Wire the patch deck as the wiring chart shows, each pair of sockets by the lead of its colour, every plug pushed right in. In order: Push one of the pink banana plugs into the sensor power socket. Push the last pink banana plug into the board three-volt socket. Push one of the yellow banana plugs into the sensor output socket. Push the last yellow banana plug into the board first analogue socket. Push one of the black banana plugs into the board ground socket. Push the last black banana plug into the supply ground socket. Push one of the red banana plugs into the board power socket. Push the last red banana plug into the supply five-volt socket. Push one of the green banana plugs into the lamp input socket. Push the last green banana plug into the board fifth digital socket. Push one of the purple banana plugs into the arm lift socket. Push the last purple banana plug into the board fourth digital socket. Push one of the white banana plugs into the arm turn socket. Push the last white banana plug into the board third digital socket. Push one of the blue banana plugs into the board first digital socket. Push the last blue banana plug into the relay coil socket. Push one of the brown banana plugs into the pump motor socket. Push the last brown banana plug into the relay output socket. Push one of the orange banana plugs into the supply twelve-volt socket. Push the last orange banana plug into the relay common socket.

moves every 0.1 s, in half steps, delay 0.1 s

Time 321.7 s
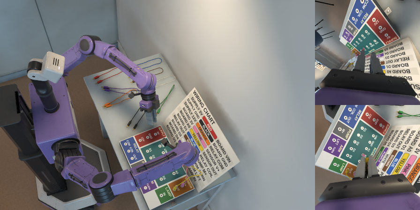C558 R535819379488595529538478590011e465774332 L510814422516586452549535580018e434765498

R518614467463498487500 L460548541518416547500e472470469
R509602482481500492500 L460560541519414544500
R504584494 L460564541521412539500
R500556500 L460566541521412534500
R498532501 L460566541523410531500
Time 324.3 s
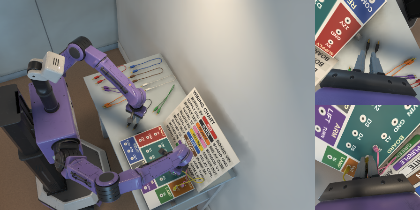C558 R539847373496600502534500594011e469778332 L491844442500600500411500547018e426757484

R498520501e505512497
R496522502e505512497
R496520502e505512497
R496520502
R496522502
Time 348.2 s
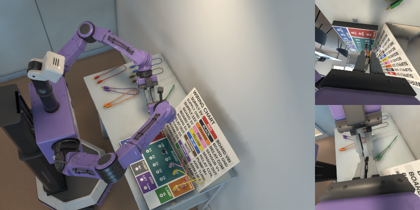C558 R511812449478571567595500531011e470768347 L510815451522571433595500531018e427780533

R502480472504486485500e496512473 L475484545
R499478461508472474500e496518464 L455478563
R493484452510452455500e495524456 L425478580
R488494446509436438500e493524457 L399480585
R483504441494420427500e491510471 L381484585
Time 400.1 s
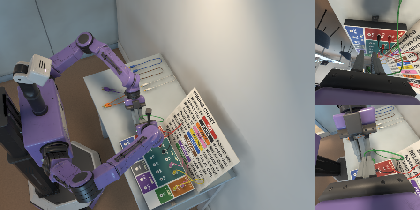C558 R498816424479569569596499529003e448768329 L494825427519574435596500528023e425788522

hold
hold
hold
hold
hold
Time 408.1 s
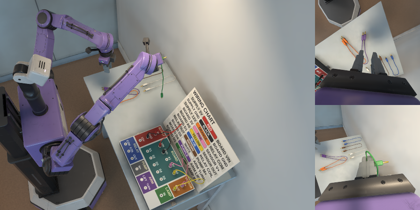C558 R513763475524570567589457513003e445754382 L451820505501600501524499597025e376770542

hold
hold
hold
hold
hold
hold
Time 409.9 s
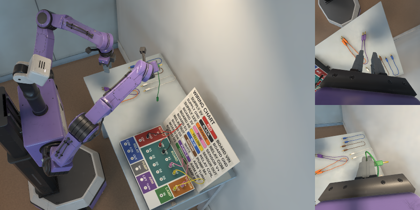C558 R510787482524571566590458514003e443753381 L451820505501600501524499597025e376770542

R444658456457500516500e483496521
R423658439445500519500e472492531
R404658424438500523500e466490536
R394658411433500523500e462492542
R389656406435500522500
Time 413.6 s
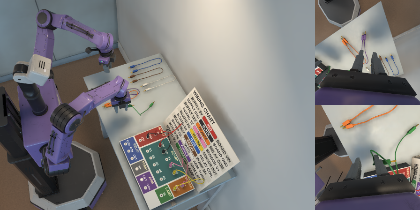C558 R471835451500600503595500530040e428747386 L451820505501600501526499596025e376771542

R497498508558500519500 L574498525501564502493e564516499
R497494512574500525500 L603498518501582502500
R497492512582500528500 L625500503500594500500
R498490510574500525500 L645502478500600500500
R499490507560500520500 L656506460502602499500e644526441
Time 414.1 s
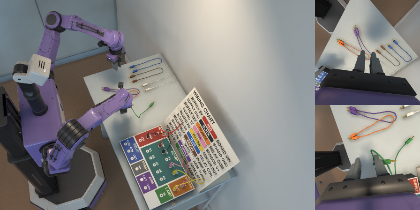C558 R470835453488592538595500530040e437748368 L466819509500600501563499578018e389773540

R499494503539500513500 L657518444502602499500e651538426
R499496503 L652536433501604497500e645554418
L633556422499604498500e627564418
L610572410499604498500e610570419
L585580400499602498500e591570426
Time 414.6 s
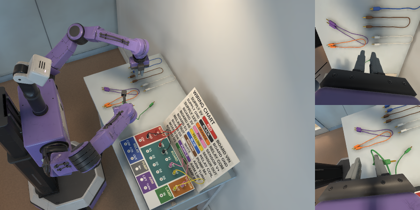C558 R470834454480576562595501530040e447755352 L495823498500600501598500518018e417780526

L570584394501600497500e575568429
L553582402501588497500e559564437
L541576419501574497500
L526560443499550498500
L515542466499530498500
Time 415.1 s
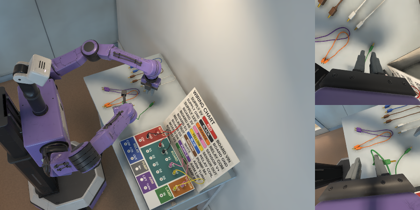C558 R470834454480576562595501530040e447755352 L509839480500600501590501455018e433793512

L508522485
R498500501 L504510494
hold
hold
hold
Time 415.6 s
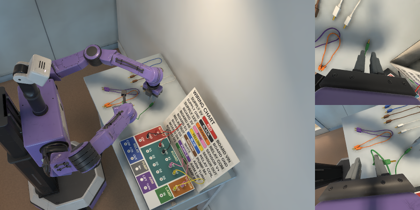C558 R470834454480576562595501530040e447756352 L512845475500600501583500444018e435796509

hold
L505514511500504500500
L511530519500508500500
L517560527500512500500
L519582526500514500500
L514582520
L508564512
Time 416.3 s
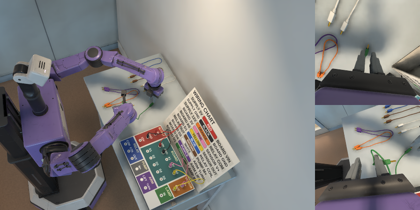C558 R470834454480576562595501530040e447756352 L514852479500600501580500440018e436800509

L502536504
L500516500499500498482e501514506
hold
L500502500500500500500
hold
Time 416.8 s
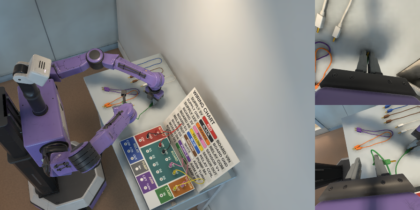C558 R470834454480576562595501530040e447755352 L515860480501600501578500438010e436805510

L500500500
L500492500
L500478500
L498452501
L496424500
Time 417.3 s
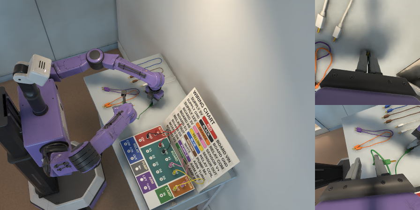C558 R470834454480576562595501530040e447755352 L515859480500600501578500438010e436805510

L487394502499498498500
R500498500503500501500 L479370503496494497500e483442510
R499498498505500502500 L467354505492488497500
R500498496510500502500 L455344508486482498500
R499498494513500505500 L440340508479474497500
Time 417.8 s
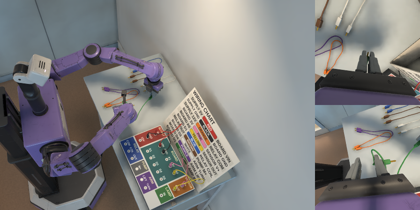C558 R470834454480575563595501530040e448756351 L511836480502600499581497441010e432792513

R500496491519500507500 L425338511471468496500e435428559
R500488491524500509500 L416338513465460497500e422434568
R501478488528500509500 L408338515462454498500e415440569
R502460486534500511500e521558424 L405336514456450501500e410442562
R501442484535500512500e513558421 L402336513453448502500e408448554
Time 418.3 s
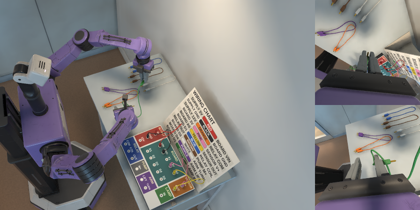C558 R470832453477566572595501530040e451762343 L498808483508598482591485461010e421781523

R503420483535500512500e504556423 L402334513452448505500e410454544
R503402483535500512500e494548432 L402334513451450508500e413458536
R501390484534500511500 L403334515450452510500e422460526
R501386484534498511500 L406334516449454513500e428462516
R501384484531498510500 L414336514451458514500e441462501
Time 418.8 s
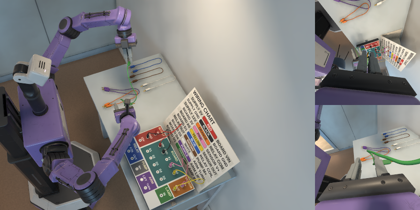C558 R471817449473545585595501530040e452772329 L480775485517588456598481500010e403771532

R502388486528498509500 L422340513456464514500e455460488
R503400488521500508500 L435358508464472513500e471462476
R499416489516500506500 L448380507470478512500e483466473
R501440493511500504500 L462412505478484510500
R501460497 L476440505486490507500
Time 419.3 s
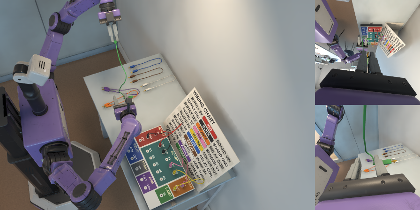C558 R471796447470528591595501531040e449776322 L465745488523575438596494528010e394764530

R500478500 L487468502
L494486501496498502500
hold
hold
hold
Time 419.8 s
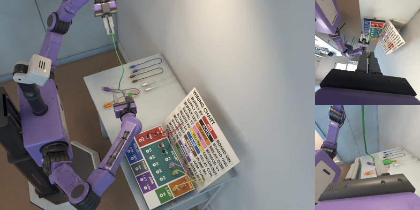C558 R471790446470525592595501531040e448776321 L461737488523571434595499532010e393761528

hold
R501504497
R502508495
R503512492
R503514492
R503514492
R503514492
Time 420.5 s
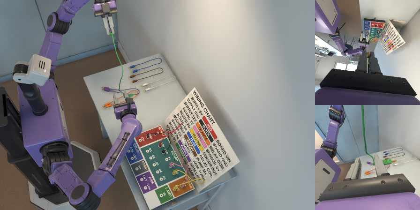C558 R471792445470525592595501531040e448777321 L461737488523571434595499532010e393761528

R503512492
R503512492
R503512492
R503514492
R503514492
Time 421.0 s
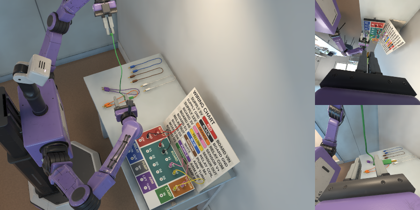C558 R472794444470525592595501531040e448778320 L461738488523571434595499532010e393761528

R502514490
R502512490
R502512490
R503512492
R503514492
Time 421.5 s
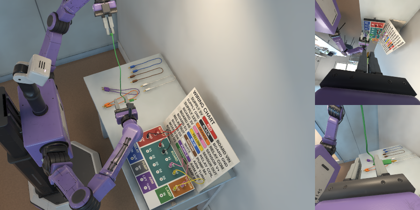C558 R472797442470525592595501531040e448780318 L461738488523571434595499532010e393761528

R503514492
R503514492
R503512492
R503512492
R503512492
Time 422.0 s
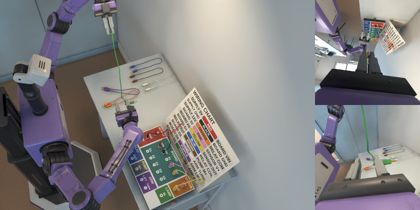C558 R473800440470525592595501531040e448782317 L461738488523571434595499532010e393761528

R503514492
R503514492
R503514492
R503514492
R503514492
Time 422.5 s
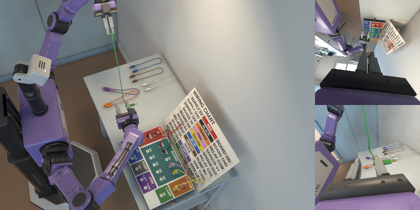C558 R474802439470525592595501531040e448783316 L461738488523571434595499532010e393761528

R503512492
R503512492
R502512490
R502514490
R502514490
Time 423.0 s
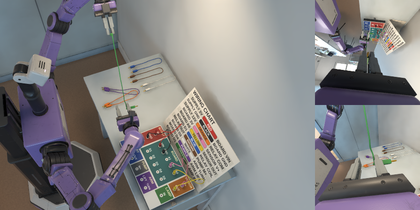C558 R474805437470525592595501531040e448785315 L461738488523572434595499532010e393761528

R503514492
R503514492
R503514492
hold
hold
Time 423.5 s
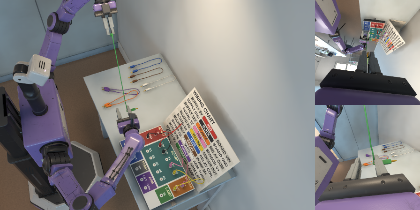C558 R475808436470525592595501531040e447786314 L461738488523572434595499532010e393761528

hold
hold
L501506502
L501518502
R505500502 L501542502
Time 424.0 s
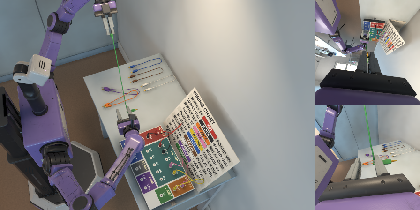C558 R475808435470525592595501531040e447787314 L461738488523572434595499532010e393761528

R512498506 L499566503
R524494513 L499598503
R535490517 L499626503
R543488522 L501652502505500502500e463572571
R549488523 L503670496513500505500e469570561
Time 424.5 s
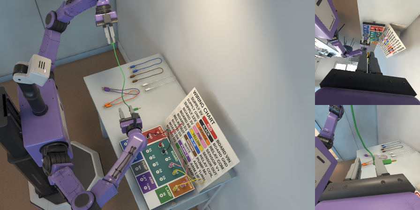C558 R479807437470525592595501531040e450784317 L462758488523571434595499533010e386772541

R543490522 L503678488524500509500e479560545
R536492516 L503682479532500511500
L504684467540500514500
R511496504 L505684458547500515500
L506686451552500517500e543494484
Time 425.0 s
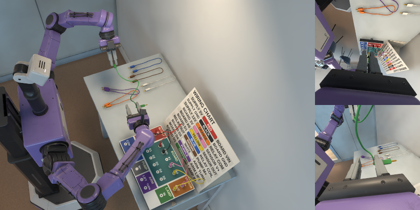C558 R486806441469525592595501531040e454782322 L462790485519583448595499533010e384780547

R502500499 L507684444555500518500e561486471
L508682441555500518500e580480458
L508680441552500517500e593480445
L508670443547500515500e598482436
L506658446542500513500e599490429
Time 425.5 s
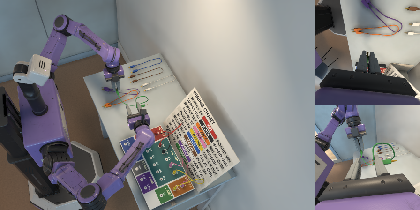C558 R486806440470525592595501531040e454782322 L464830473506599485595499532010e400777538

L506634453534500511500e588496434
L505612460526500508500e574502441
L504588471e556510458
L504570480507500501500e539516475
L502558490e526520490
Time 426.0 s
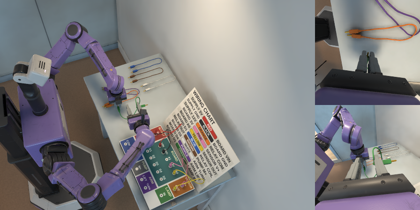C558 R486806440470525592595501531040e454782322 L465851466500600502595499532010e413776528

L500550496e520520495
L500538500e513516498
L500528500e507512501
Le504508500
L500510500501498502514
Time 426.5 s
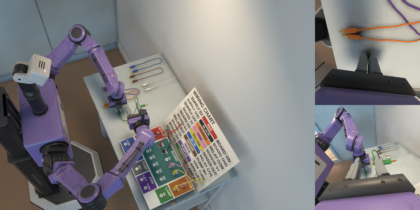C558 R486806441470525592595501531040e454782322 L465859465500600502595499532010e416780527

L502508499503500501508
L502504499
hold
L498498501500500500500
L500496500
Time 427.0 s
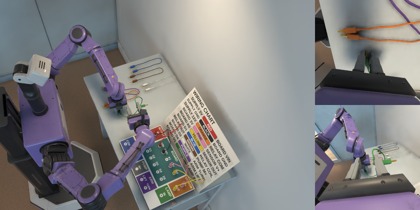C558 R486806440470525592595501531040e454782322 L465861465500600503595499532018e417780527

L500490500
L500470500
L498444505
L492408517497504499500e461470516
L488378530495508498500e443468529
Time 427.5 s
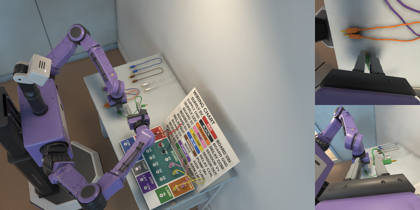C558 R486806440470525592595501531040e454782322 L465856465500600503595499532018e416778527

L482354546488522497500e422478550
L479340554481538492500e410492562
L478332552471558485500e409512570
L482330542463576478500e421526566
L496344520459588469500e447536552
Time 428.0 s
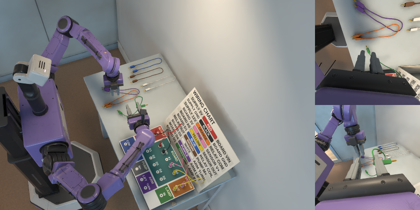C558 R486806440470525592595501531040e454782322 L462826474505599491599496511018e401775536

L514362498457596461500e478542537
L541396470457598452500
L566424449458596444500
L596456431459592437500
L616474417462586429500
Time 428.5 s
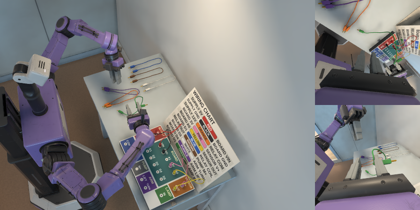C558 R486806440470525592595501531040e454782322 L468803470516589456582464455018e397783544

L628486411467576429500e596572470
L631492407470564432500
L620494417476548445500
L602496430482532458500
L575498449487518473500
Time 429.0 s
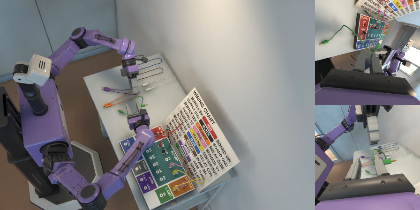C558 R486806440470525592595501531040e454782322 L493800452522567429528426439018e418796535

L550500465492508484500
L528500480
hold
hold
hold
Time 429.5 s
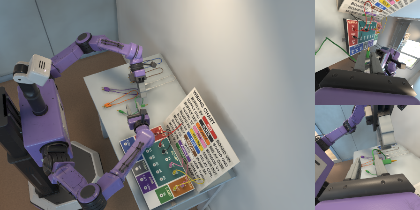C558 R486806440470525592595501531040e454782322 L500800448524563426521423440018e422798531

hold
hold
L500502496
L501504488499498503500
L501512475498496505500
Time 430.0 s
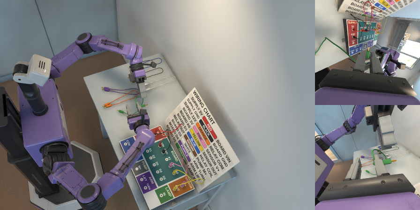C558 R486806440470525592595501531040e454782322 L500800447524563426521423440018e422798531

L504520467
L506526462
L509530463
L508524470
L507518477
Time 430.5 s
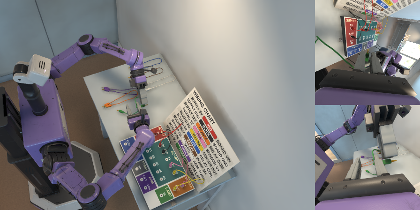C558 R486806440470525592595501531040e454782322 L501804441524563426524423441018e424798529

Le506510495
hold
hold
hold
hold
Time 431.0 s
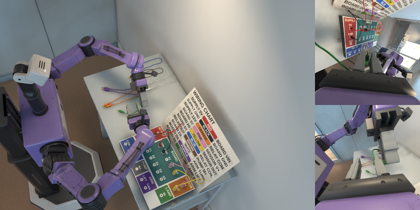C558 R486806440470525592595501531040e454782322 L502806439524563426524423441018e425799527

L500500500500500500482
hold
hold
L500502500500500500500
hold
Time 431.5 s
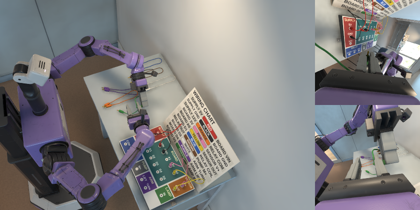C558 R486806441470525592595501531040e454782322 L502806439524563426524422442012e425800528

hold
hold
hold
hold
hold
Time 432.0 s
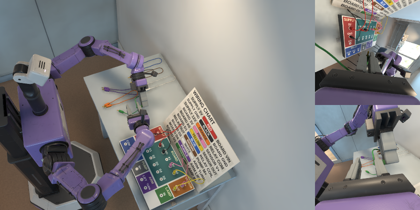C558 R486806440470524592595501531040e454782322 L502806439524562425524422443011e425800528

hold
hold
hold
R501496497
R501494497
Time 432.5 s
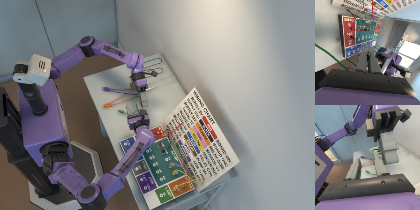C558 R486806441470524592595501531040e454782322 L502806439524562425524422443011e425800528

R502490495
R503488492
R505488491
R504486489 L499506503
R506486488
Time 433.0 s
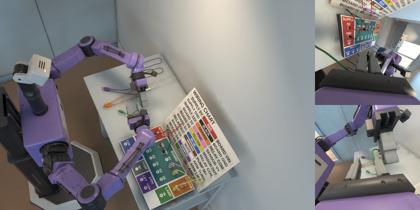C558 R486805440469525592595502531040e454782322 L502805438525561425524421444011e425800528

R507484488
R507482488
R508480485
R510480484
R510478484
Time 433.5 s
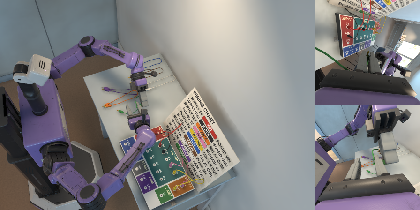C558 R486804439468525591595503532040e454782322 L502804438525560424525420445011e425800528

R512476483
R513476481
R513474481
R503502501501502497500 L500500500500500500500
L499502503
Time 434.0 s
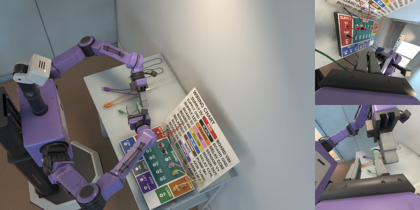C558 R486803438467525591594504533040e453781322 L502803437526559423525419446011e425800528

hold
hold
hold
hold
R504500498493502494500
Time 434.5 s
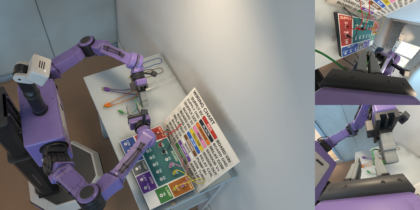C558 R486803439468525592595503532040e453781322 L502803437526559423525419447011e425800528

R505500497480502490500
R507500492466502485500
R506498490457502485500
R508494489460502486500
R509492487465502488500
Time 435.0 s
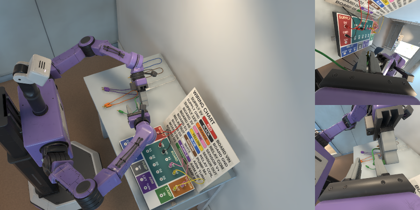C558 R487803438470541586595502532040e451776324 L502803437526557422525418448012e425800528

R511490486473502489500
R511486486478502491500
R511484486488502493500
R510482489497502495500
R508482489508502498500
